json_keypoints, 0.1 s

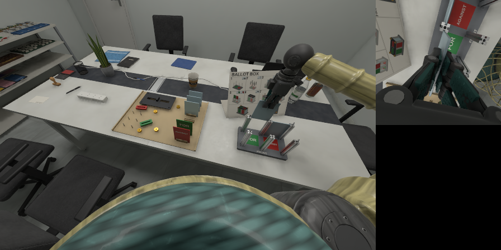R 506 -538 254, 1 -1 -100, -86 51 -1, 3. Base. Head -15 51. Camera 124 -21 712, 61 -16 -78, -26 -97 0
{"arm": {"points": [505.0, -536.2, 373.9, 515.6, -543.6, 254.1, 495.6, -531.8, 253.8]}, "base": [0.0, 0.0, 0.000], "head": [-0.260, 0.890]}

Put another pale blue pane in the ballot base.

{"arm": {"points": [505.1, -537.0, 366.4, 514.4, -543.5, 246.5, 497.1, -533.3, 246.3]}, "base": [-0.1, 0.0, 0.000], "head": [-0.259, 0.890]}
